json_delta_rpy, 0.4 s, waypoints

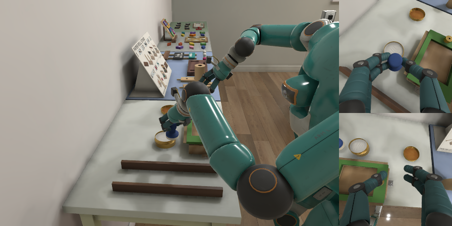R 457 -201 146, 64 5 -76, 23 -96 13, 36, tips 0 -27 145, 12 26 146, -12 26 147. L 534 31 115, 39 -54 -75, -82 -57 -1, 19, tips 0 18 145, 12 -18 146, -12 -17 145. Base. Camera 382 754 563, 19 -86 -48, -98 -20 -3

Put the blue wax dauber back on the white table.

{"right": {"position": {"x": 0.1, "y": -0.1, "z": 0.4}, "thumb": {"thumb_x": 0.0, "thumb_y": -0.1, "thumb_z": 0.0}, "index": {"index_x": 0.0, "index_y": 0.4, "index_z": 0.1}, "middle": {"middle_x": 0.0, "middle_y": 0.6, "middle_z": -0.1}}, "left": {"position": {"x": 132.1, "y": 91.6, "z": -9.6}, "rotation": {"roll": 0.2, "pitch": -0.5, "yaw": 28.4}, "grip": 0.03, "thumb": {"thumb_x": 0.0, "thumb_y": -27.6, "thumb_z": -13.4}, "index": {"index_x": 0.0, "index_y": 25.9, "index_z": -12.8}, "middle": {"middle_x": 0.0, "middle_y": 21.0, "middle_z": -9.0}}}
